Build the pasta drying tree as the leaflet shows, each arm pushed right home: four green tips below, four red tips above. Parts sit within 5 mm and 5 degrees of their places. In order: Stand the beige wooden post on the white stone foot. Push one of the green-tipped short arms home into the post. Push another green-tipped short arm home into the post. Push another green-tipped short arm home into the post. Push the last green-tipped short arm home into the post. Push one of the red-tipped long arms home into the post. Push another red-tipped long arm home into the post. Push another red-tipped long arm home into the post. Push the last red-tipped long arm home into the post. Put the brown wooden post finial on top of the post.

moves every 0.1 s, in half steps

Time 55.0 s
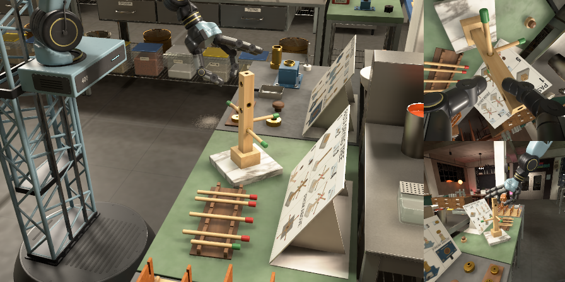C531 R507643584552580471585455527021t500477676i530625657m500521678r470624657e409498642

R476468443521528478500
R487488445516522486500
R492502448512520491500
R494504449512520491500
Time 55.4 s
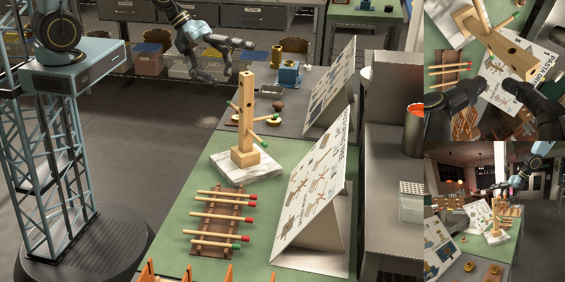C531 R503639573557577471581442505021t500477676i530625657m500521678r470624657e404495634

R494506449512520491500
R495512447512520496500
R497520447511522497500
R498520445511522497500
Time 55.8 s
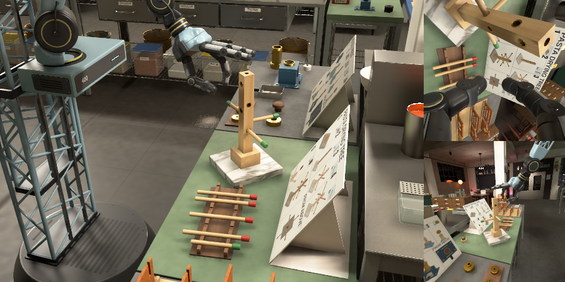C531 R502641562556577469578439487021t500477676i530625657m500521678r470624657e408496627

R498522442511524497500
R498538431513532498500
R502554419514540499500
R505570412515548502500
